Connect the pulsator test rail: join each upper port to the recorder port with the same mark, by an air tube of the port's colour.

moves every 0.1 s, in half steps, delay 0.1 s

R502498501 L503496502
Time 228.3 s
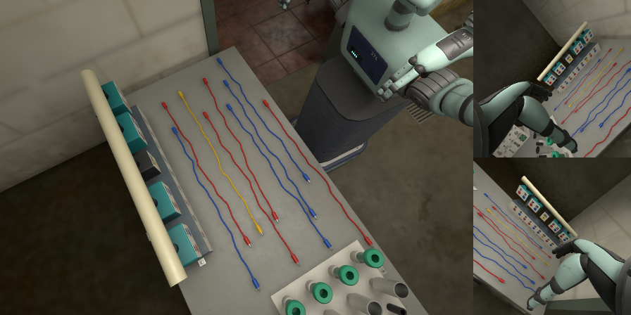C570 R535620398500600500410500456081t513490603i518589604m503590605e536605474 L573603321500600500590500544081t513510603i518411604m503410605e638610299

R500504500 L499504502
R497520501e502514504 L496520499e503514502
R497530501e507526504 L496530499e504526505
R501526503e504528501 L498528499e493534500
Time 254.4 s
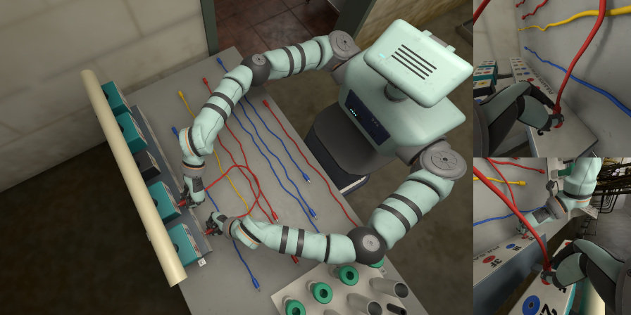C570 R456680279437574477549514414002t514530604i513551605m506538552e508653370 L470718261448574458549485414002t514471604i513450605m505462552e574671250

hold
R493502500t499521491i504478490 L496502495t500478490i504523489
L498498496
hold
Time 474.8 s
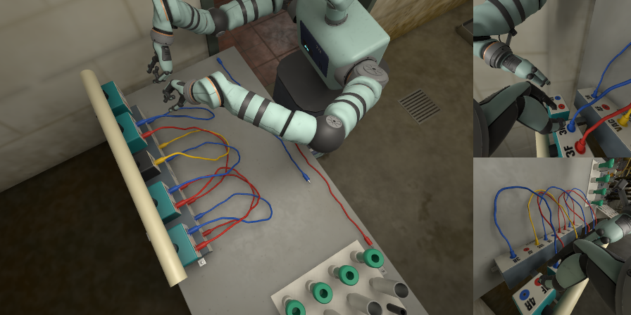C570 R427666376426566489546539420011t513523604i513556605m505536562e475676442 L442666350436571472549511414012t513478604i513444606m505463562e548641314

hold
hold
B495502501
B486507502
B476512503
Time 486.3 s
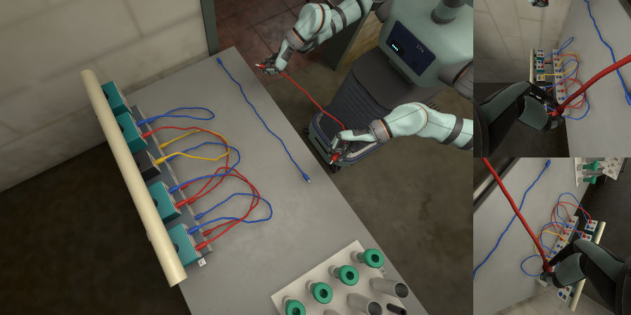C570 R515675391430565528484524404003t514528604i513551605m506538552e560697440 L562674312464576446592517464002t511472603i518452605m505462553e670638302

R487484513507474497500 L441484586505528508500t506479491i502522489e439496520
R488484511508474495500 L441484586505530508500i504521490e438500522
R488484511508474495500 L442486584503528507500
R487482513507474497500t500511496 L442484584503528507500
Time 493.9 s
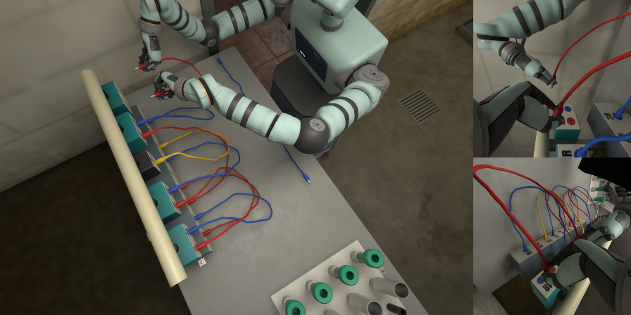C570 R419666386428569493545539420003t512528604i513550605m506538553e467682437 L434666360430571488547532418004t513474604i513451605m505462553e541646315

hold
hold
hold
hold
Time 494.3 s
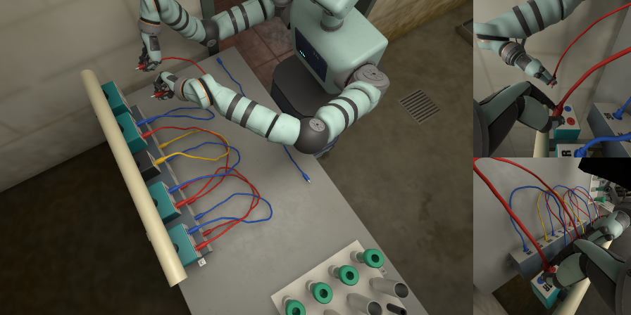C570 R419666385428569493545539420003t512528604i513550605m506538553e467683437 L434666359430571488547532418004t513474604i513451605m505462553e541646315

hold
hold
hold
hold
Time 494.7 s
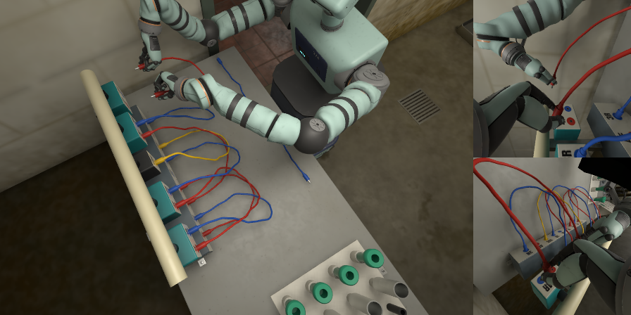C570 R419666386428569493545539420003t512528604i513550605m506538553e467682437 L434666359430571488547532418004t513474604i513451605m505462553e541646315

hold
hold
hold
hold
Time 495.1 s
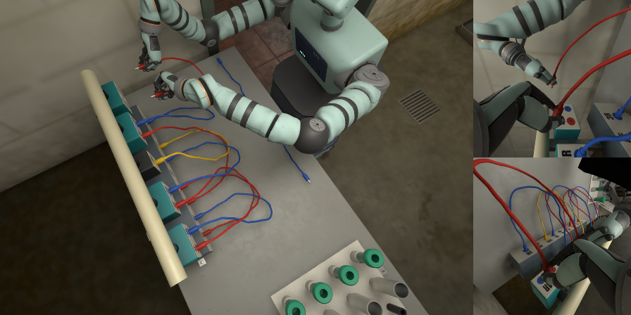C570 R419666386428569493545539420003t512528604i513550605m506538553e467682437 L434666359430571488547532418004t513474604i513451605m505462553e541646315

hold
hold
L503500502
R503498502 L502512501
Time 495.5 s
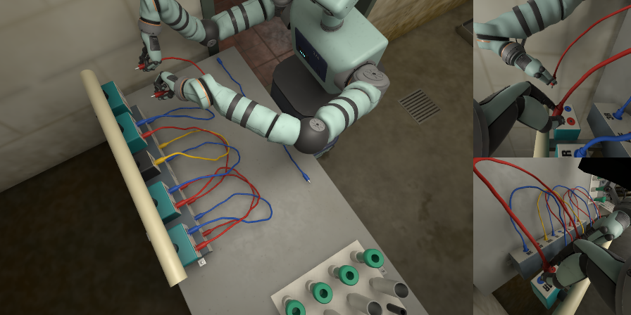C570 R419666386428569493545539420003t512528604i513550605m506538553e467682437 L434666359430571488547532418004t513474604i513451605m505462553e541646315

R503502502e497502508 L499530502
R504504505e496504514 L496556499
R504508505e497506512 L493580500
R503510502 L492590502t500490497
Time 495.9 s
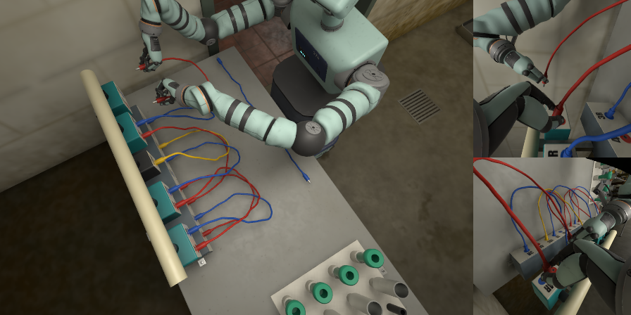C570 R419667386428569493545539420003t512528604i513550605m506538553e466683439 L432676359430571488547532418004t513474604i513451605m505462553e540650314

R505512496 L493592500
R509516479 L496592499
R514522461 L496588499e485550509
R518526447 L497586501i502511496
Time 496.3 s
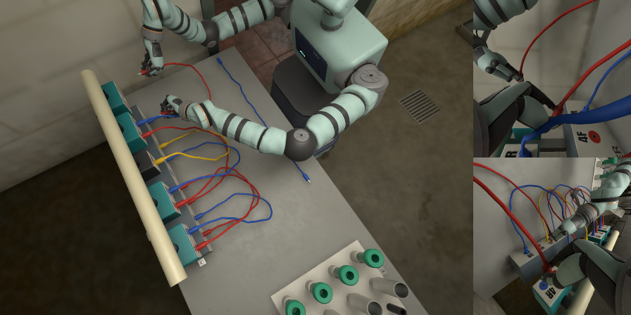C570 R420672381428569493545539420003t512528604i513550605m506538553e467686437 L429700359430571488547532418004t512473604i513451605m505462553e536663315

R517528442 L498580499
R506526447 L494566498500498500500
R494522455t502513496 L491550496
R479518467t502515495i502486495 L487534494
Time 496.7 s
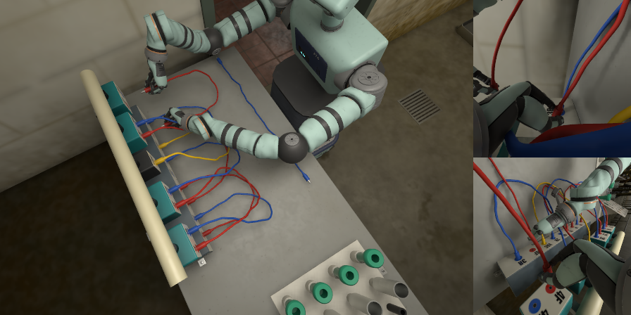C570 R420679369428569493545539420003t512528604i513550605m506538553e470687431 L427716358431571488547532418004t512474604i514451605m505462553e534674318

R471516479t503517494i503484494 L486520493t501488496i502513495
R475510486t503519493i504482493 L489510495t502489497i502512496
R484504492t503521491i504480491 L494506498t502486496i503514495
R494498498t502519493i501481492 Lt502484495i503516493
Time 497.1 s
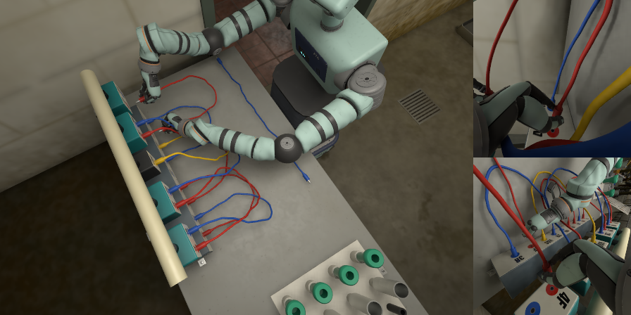C570 R415682365428569493545539420002t512529604i519550606m506538553e471685429 L423720356431571488547532418004t513474604i514452605m505462553e533681320

Rt503511497i496488495m500500499 Lt502481494i503518492
Rt505509497i500489496 Lt501489496i500512495
Ri500490496 Lt502490497i502509497
Rt504511497 L503496502502500501500i502509497
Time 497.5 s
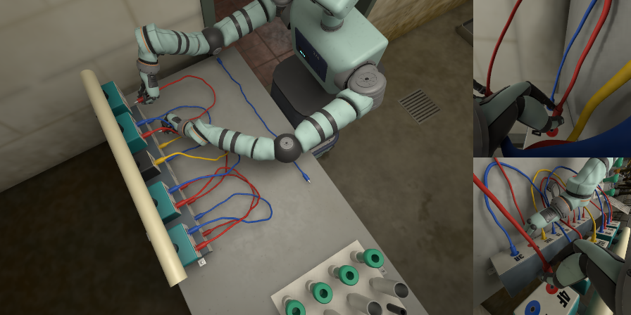C570 R414682365428569493545539420003t512528604i514550605m506538552e471684429 L423720356431571488547532418004t512474604i513452605m505462553e533682321

Lt502489497
L506496502
hold
hold
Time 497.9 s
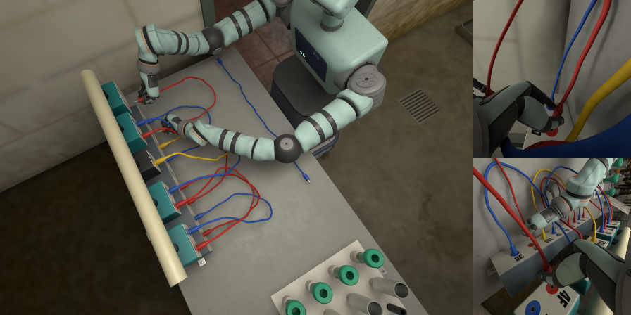C570 R414682365428569493545539420003t514528605i513550605m506538552e471684429 L423720356431571488547533418005t513474604i514452605m505462553e533683321

R495496497 L496494499
R487496491 L488494497
R485496490 L487496494
R488496490t501511496 L488496492
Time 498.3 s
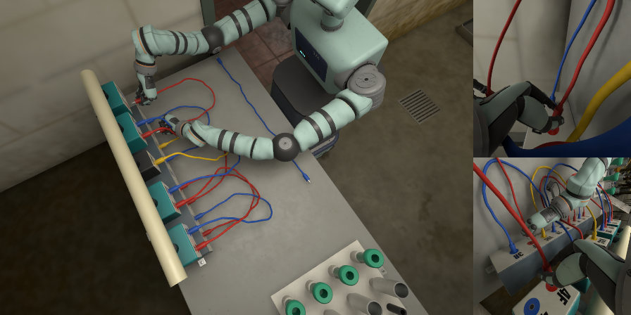C570 R411682363428569493546539420003t514528605i513550605m506538552e471681428 L420720355430571489547533418005t513474604i514452605m505462553e531686324

R491496492 L492494495
R493494496 L493492496
R497492498 L498490496t502488497i501511496
R499490497 L502488497t502489497i501510496
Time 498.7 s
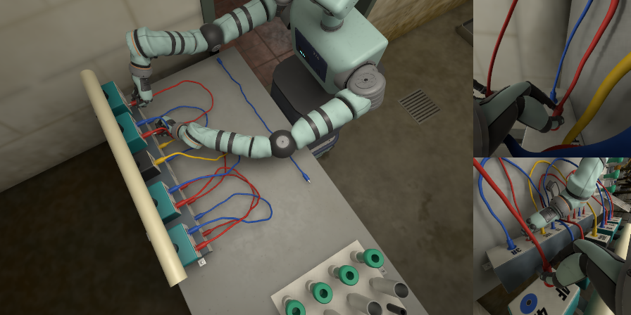C570 R409682362428569493546539420003t514528604i513550605m506538552e471678427 L418719353430571489547533418005t513474604i514452605m505462553e530687326

Rt500512496i502489496m500500501 Lt501487496i501512495
Rt500515495i502486495 Lt501484495i502514494
Rt500517494i503484494 L503494502t501482493i503516493
Rt500519493i503482493 Lt501479492i503518492
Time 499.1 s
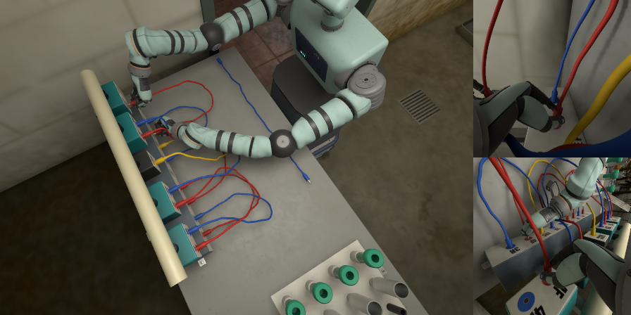C570 R409681361428569493546539420003t514529604i513550605m506538553e471677426 L418719353430571489547533418004t514474604i513452605m505462553e530687327

Rt501521491i504479491 L504494501t502477491i504520491
Rt501523490i504477490 Li503522489
hold
Lt502477491
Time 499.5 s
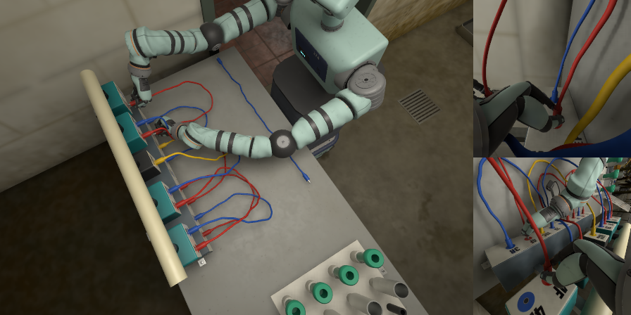C570 R409681361428569493545539420002t514529604i514550605m506538553e471677426 L418718353430571488547533418004t514473604i513452605m505462553e530687326

hold
hold
hold
R497498501 L501496498
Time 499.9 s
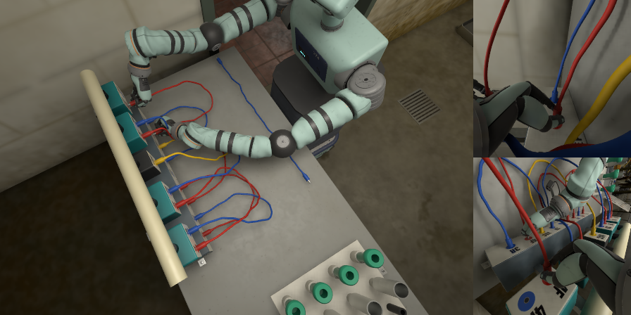C570 R409681361428569493545539420002t514529604i515550605m506538553e471677426 L418718353430571488547533418004t514473604i513452605m505462553e530687326

R492498497 L496496495
R491498496 L494496494
R489500498 L493498493
hold
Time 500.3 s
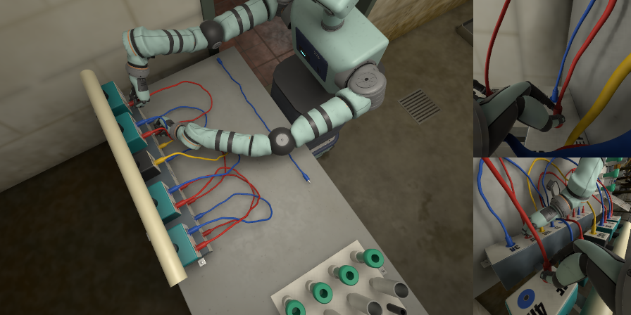C570 R407681361428569493546539420002t514530604i515550605m506538553e471674426 L417718352430571489547533418003t515473604i513452605m505462553e529688328

Lt499477490i504521490
hold
hold
L496498495
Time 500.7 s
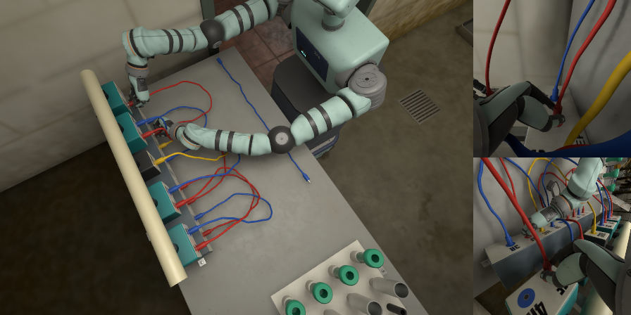C570 R407681361428569493546539420002t515530604i515550605m506538553e471674426 L417718352430571489547533418003t515473604i514452605m505462553e529688330

L494498494
hold
hold
R498498499t500517494i502482493 L499498497t498483494i502517493
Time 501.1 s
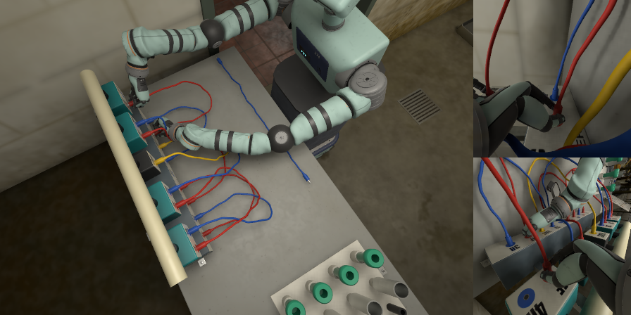C570 R407681361428569493546539420002t515530604i515550605m506538553e471674426 L416718352430571489547533418003t515473604i514452605m505462553e528688331

R500496500t500506498i500494498 L503496499498500499500t499494498i501506498
R502498501t500499500i499500500 Lt500501500i498500500
R507498504t499499500i496502500 L507496504i494498500
R516498508499498502500t499499500i498502500 L518494509499500502500t500502500i497498500
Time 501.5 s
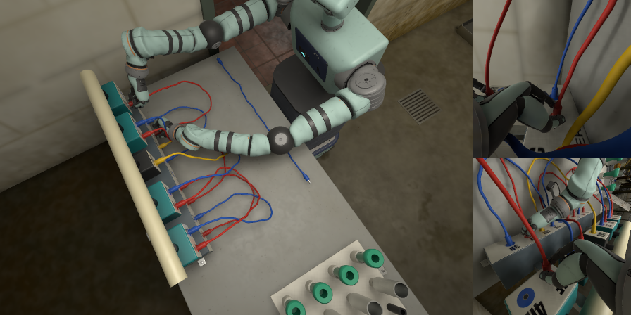C570 R407681361428569493545539420004t515528604i516552606m506538553e471674426 L416719351430571488547533418005t515474604i516451606m505462553e529688330

R527498513498498503500t500498500i499502500 L527494513498498503500t500502500i499497500
R531498515497498505500t500498500i500503500 L533496515497498505500t500503500e515482467
R529498514497496505500t498500500i498496500m499499509 L533498515497500505500t498498501i499501500m500501510e513476473
R520498510t499509498i499490497 L524498511t498496501
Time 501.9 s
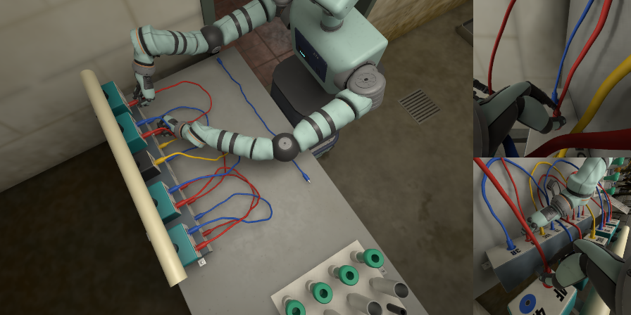C570 R412681363426567490546539420008t514526604i515554606m506538553e470681428 L421719353428568486547533418009t515477604i514448606m505462553e532684323

Rt500518494i501481493m500500505 L513496506t498495500
Rt500501500i500499500m500500503 Lt499495499i500505499
Rt500501500i500498500 Li500501500
R500494500t501510497i502489496m500500499 L502494501t500498500
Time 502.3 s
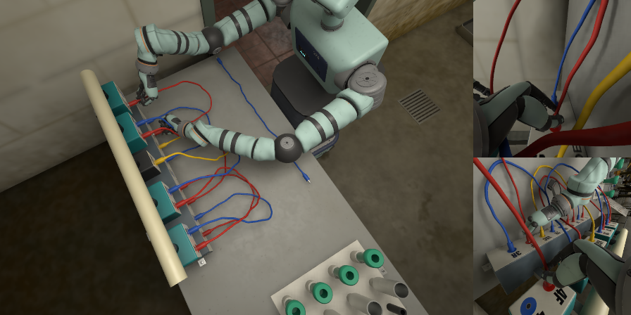C570 R413681364426566490546539420000t513530604i514548605m505537561e471684429 L422719354428568486547533418002t513472604i513452605m505463562e533681320

R495494497t502520492i504479490m500500497 L498494499
R495496497t502521491i504479490 L498496499i500499500
R492500497t501519492i503481491m500500497 L498498499
R488502497t501518492m500500497 L494498494
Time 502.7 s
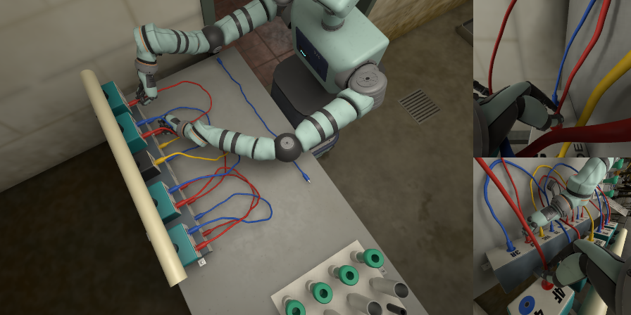C570 R413681363426566489546539420000t514531603i514546605m505536559e471683429 L422718354428568486547533418002t513471605i513451606m505463562e533683321

R483502496t501519492i503480491 L491500492t500496499i501504499
R481504492t501520491i503479489m500500497 L489502491t499492498i501508498m500500498
R480504490 L487502491i501509497
R483504493t501521491i503478489m500500498 L488502490t496492498i501510497m500500497
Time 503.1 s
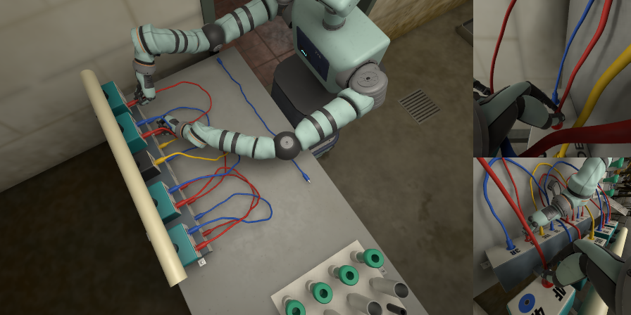C570 R411681363426567490546539420000t514531603i514546605m505537555e471681428 L421718353428568486546533418002t517471605i514450606m505463562e532686324

R479506496m500501498 L488504490t494492497i502511496
Lt493490497i502512496m500500498
L489506491
Lt492488496i502514495m500500498
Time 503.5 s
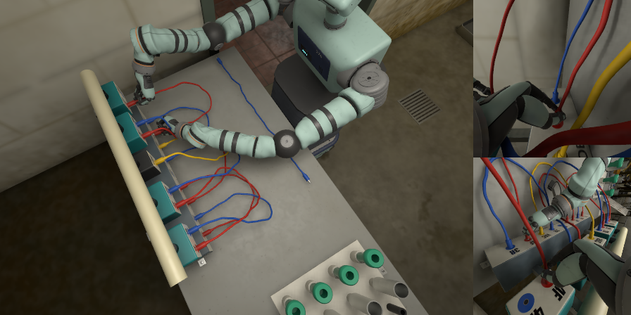C570 R411681362426566489546539420000t515532603i515547605m505538553e471680428 L420718353428568486546533418001t518471604i514450606m505463559e531687325

Lt496487496m500500498
Lt496486495i502515494m500500498
R479506496 L486504488t496485495i502517494m500500498
L484504487t495484494i502518493
R477508495 L483504489
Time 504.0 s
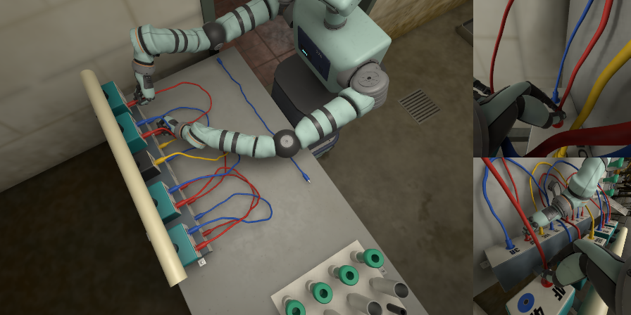C570 R411680362426567489546539420000t515532603i515547605m505538553e471680428 L420718352428568486546533418001t520470604i514450606m506463556e531688325

R480508494 L486506493t496487495i502515494
R494504498t499514495i501485493m500500502 L497502501t498496499i501505499
R503500502t498501499i499498498m500499506 L507500507t499501500i501499500
R505498503t498492501i498508500m500499505 L511500509t500501500i501498500
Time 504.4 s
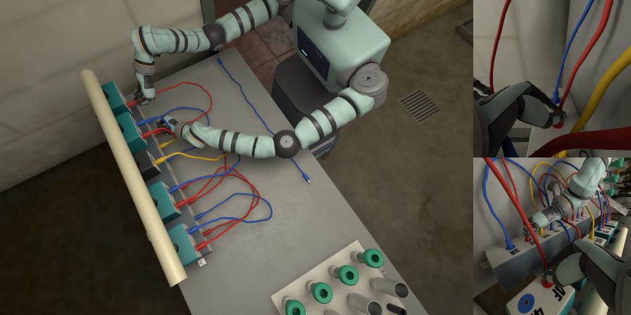C570 R411681363426567490546539420000t514532603i513547605m505537555e471681428 L420718353428568486547533418002t520470604i513449606m506463556e532686323

R505496503t498490501i499510500m500499507 L512498508t500502500i500498500
R508492505t498490501i499510501 L513490506t500503500i500497500
R513484506t500495501i500505501 L513484506t499506500i500494500m500500501
R513472506t500499500 L513472506t496505500i499496499m500501503
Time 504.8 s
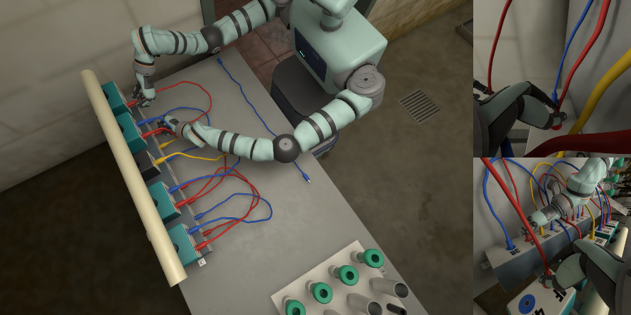C570 R412680363426566490546539420013t512521604i513557605m505536562e470682429 L421718353428568486547533418006t520473604i514446606m506463556e533683321

R508462505i500499500 L512462508t495504500m500501504
R507462504 L510460507t495502500m500500505
R507466504 L508464505t496501500e501476496
R506478502 L508476505m500500502e498486499
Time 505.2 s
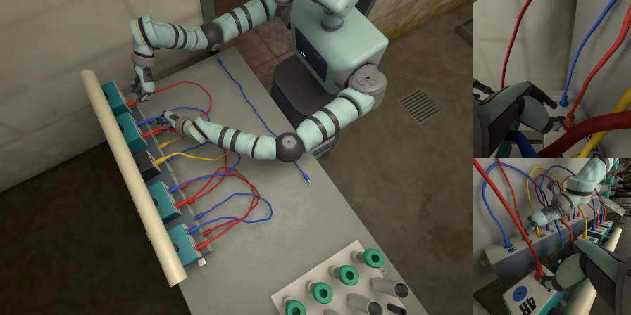C570 R413673364426566490546539420012t513522604i513556605m505536562e470677428 L422710354428568486547533418011t515477604i513443605m506463561e533675319

Lm500500501e499500502
Lt499500500
R503498502
hold
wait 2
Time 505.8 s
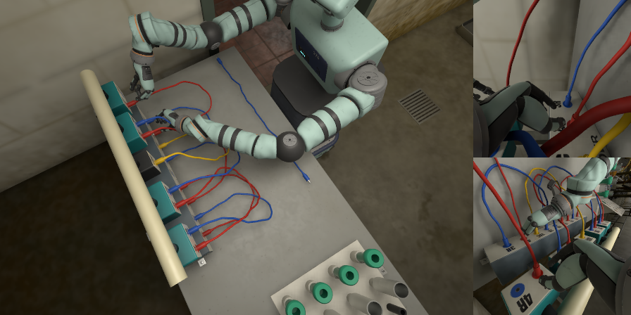C570 R413672364426566490546539420012t513522604i513556605m505536562e470677428 L422709354428568486547533418011t513477604i513443605m506464562e533674319

R502498504 L506496506
hold
hold
hold
L505508503t500498500i500501500
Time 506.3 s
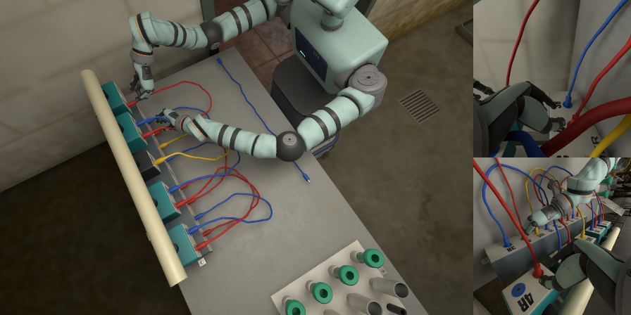C570 R413672364426566490546539420012t513522604i513556605m505536562e470677428 L422709355428568486547533418011t513477604i513443605m506464562e533674319

L503520502t500491498i501509498m500500499
L504526501t500498500i500502500m500500501
L504526501t500490497i501509497m500500499
L503524502t499504501i499496501m500500501
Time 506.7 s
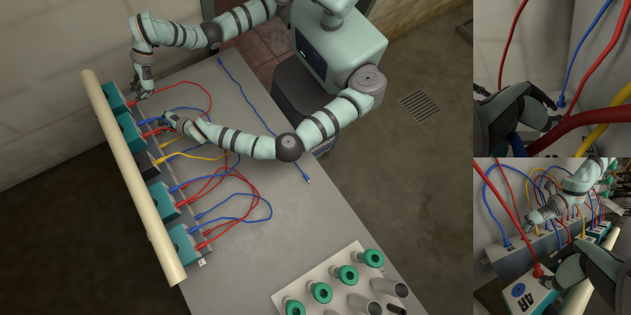C570 R413672364426566490546539420012t513522604i513556605m505536562e470677428 L422715354428568486547533418004t513472603i513448604m506464562e533679320

L503522502t499501501i499499501
L505510503t500505502i500499502
Lt500503501
Lt500499500i500501500
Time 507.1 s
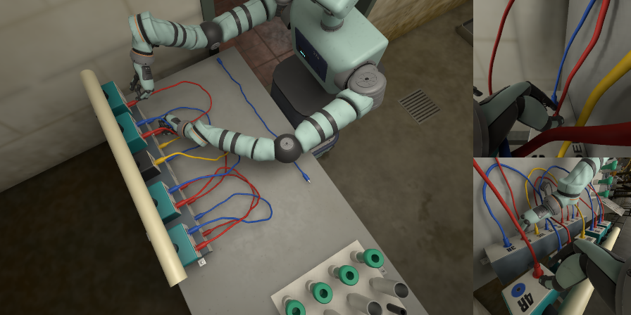C570 R413672364426566490546539420012t513522604i513556605m505536562e470677428 L422719354428568486547533418006t512474604i513448605m506464562e533682321

L506496502t501491498i501507498m500500499
L503496499t500497500i500502500m499500500
L498496499t501495499i501505499
L498494499t501489496i502512496m500500498
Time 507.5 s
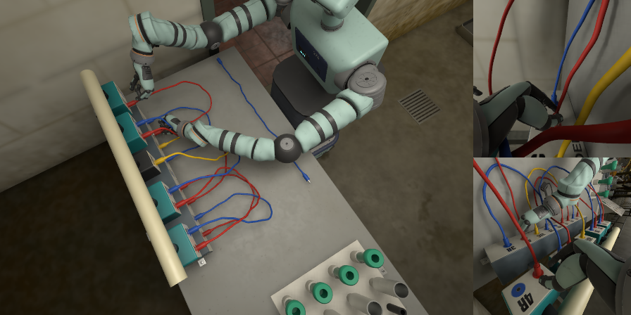C570 R413672364426566490546539420012t513522604i513556605m505536562e470677428 L421719354428568486547533418001t513471604i514451605m505464562e533684321

L500494500t501485494i502515494m500500497
L499494497t501485494i502514494
L497494493t501482493i503517492m500500497
L493494493t502480492i504519491
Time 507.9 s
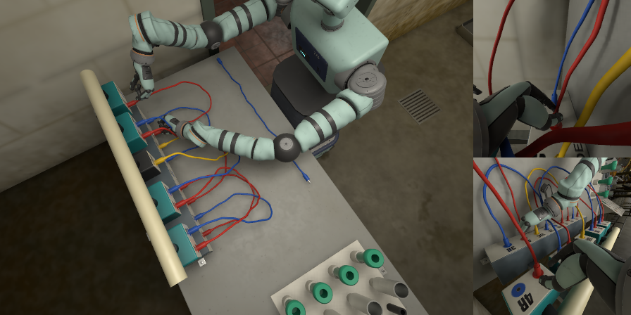C570 R413672364426566490546539420012t513522604i513556605m505536562e470677428 L421718354428568486546533418000t514469603i514453604m505463559e532684322

L489496491t501479491i504520490m500500497
L489498488
L489500483m500500497
hold
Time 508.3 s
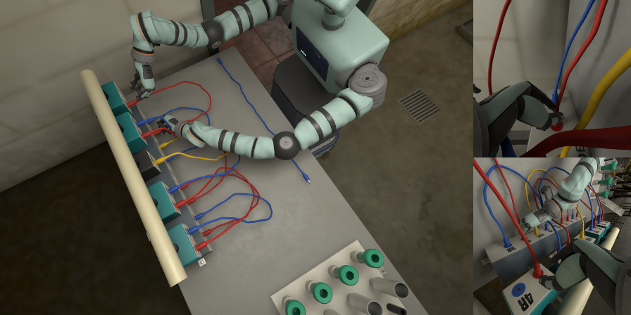C570 R413672365426566489546539420012t513522604i513556605m505536562e470676428 L420718353428568487546533417000t516468604i514454604m505463557e532686324

hold
Lm500500498
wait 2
L493496486m500499499
L490496482
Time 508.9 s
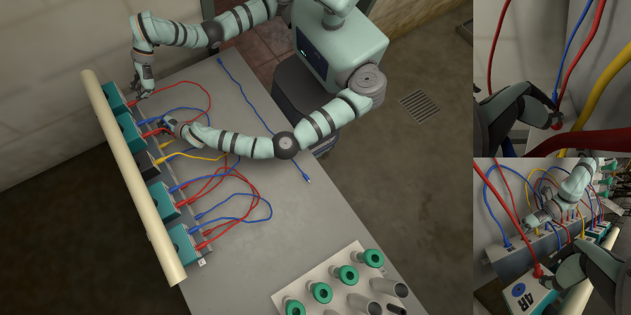C570 R413672364426566490546539420012t513522604i513556605m505536562e470676428 L420718353428568487546533417000t516468604i514454604m505463553e532687325

L489496483
R499500497 L490496486
L501496496t499486494i502513494m500500502
L511496505t498499499i500500499m500500504
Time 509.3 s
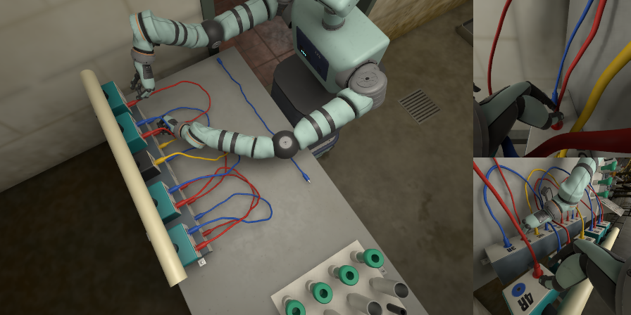C570 R413672364426566489546539420012t513522604i513556605m505536562e470676428 L420718353428568487546533417000t516468604i515454604m505462553e532687324

L513496509t497508501i498491501m500501508
L513492509t498510501i497489501m500500505e500484493
L514488507t499511501i498489501m500500505
L513486506t499505500i498495500m500501503
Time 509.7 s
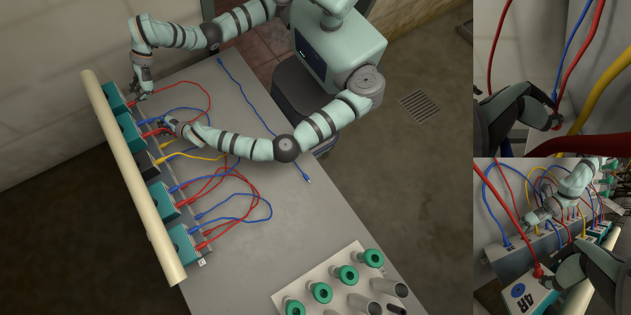C570 R412672364426567490546539420012t513522604i513556605m505536562e470677428 L421719354428568486547533418005t513473604i514448605m505463559e532683322

L510476507i499499500m500501502
L510464507m500500501
L509460504i500501500
L508462505
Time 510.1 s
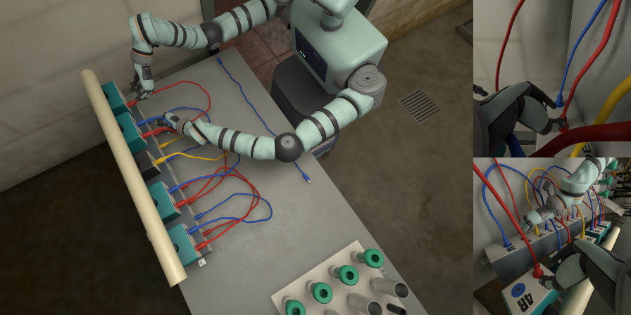C570 R413672364426566490546539420012t513522604i513556605m505536562e470677428 L422713354428568486547533418012t512478604i513443605m505464562e533676319

L508476505
hold
hold
hold
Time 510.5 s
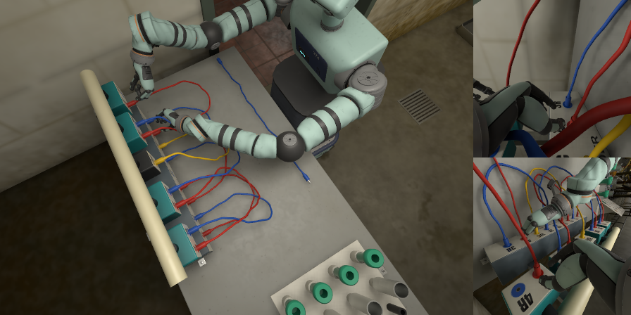C570 R413672364426566490546539420012t513522604i513556605m505536562e470677428 L423709355428568486547533418012t512478604i513443605m505463562e533674319

R504490512 L514484504
R504482524 L522466507
R504474538e496502509 L534442510
R504468548 L544424512e524446475
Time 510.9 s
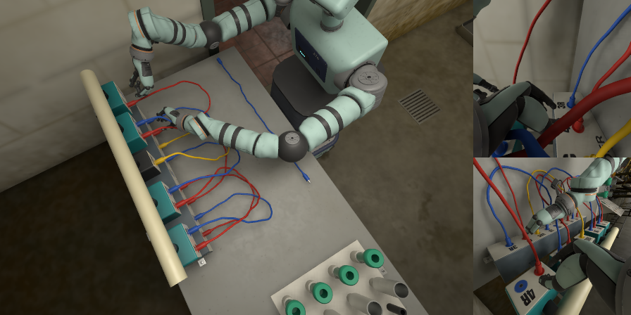C570 R413669368426566489546539420012t513522604i513556605m505536562e469677429 L426703355428568486547533418012t512478604i513443605m505463562e535665316

R505472544 L547414516
R505480529 L544408517
R503488517 L538406518
L536406519
